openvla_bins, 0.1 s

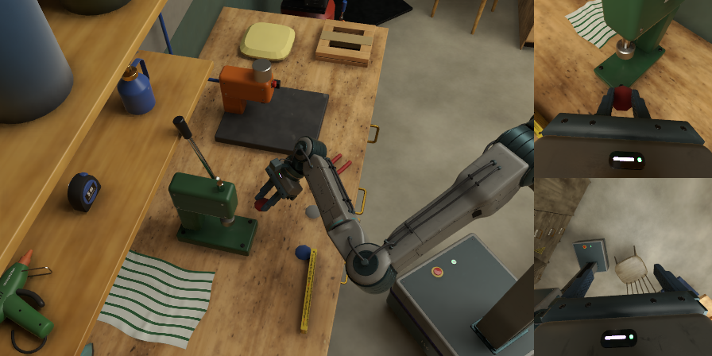R 1075 -635 1326, 4 57 82, 86 -43 26, 110. L -12 69 1393, -61 67 43, -43 -73 53, 30. Camera 1290, -4 -57 -82

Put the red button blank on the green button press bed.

128 128 128 128 128 128 255 125 131 129 128 128 128 0
